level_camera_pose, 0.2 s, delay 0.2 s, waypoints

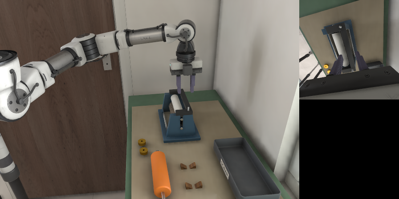R 118 409 824, 2 100 1, 100 -2 6, 38. Base. Camera 583, -2 48 88, 100 5 0
R529602456502600501600498506038 B500500500

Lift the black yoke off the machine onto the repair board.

R529606456
